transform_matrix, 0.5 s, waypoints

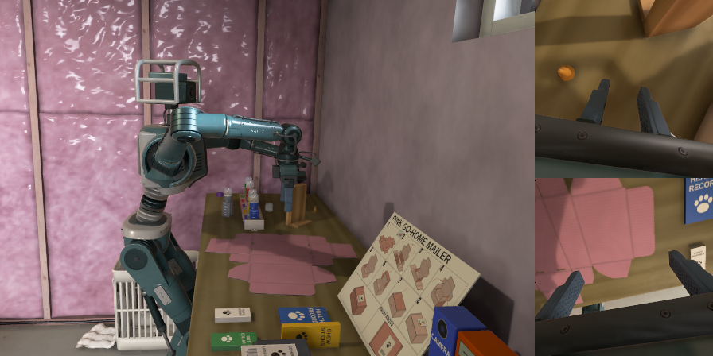R 434 -415 1081, 0 0 -100, 0 -100 0, 110. L 577 344 910, 13 -44 -89, -95 -30 0, 37. Base. Camera 283 -1680 1424, 7 98 -21, 100 -6 4
right matrix: 1.000 0.000 0.000 0.434 0.000 -1.000 0.000 -0.415 0.000 0.000 -1.000 1.081; gripper: 0.110
left matrix: 0.269 -0.954 0.135 0.577 -0.846 -0.301 -0.441 0.344 0.461 0.005 -0.887 0.910; gripper: 0.037
base: 0.000 0.000 0.000

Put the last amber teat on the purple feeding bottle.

right matrix: 1.000 0.000 0.000 0.434 0.000 -1.000 0.000 -0.416 0.000 0.000 -1.000 1.081
left matrix: 0.775 -0.512 0.370 0.667 -0.464 -0.859 -0.217 0.360 0.429 -0.003 -0.903 0.889
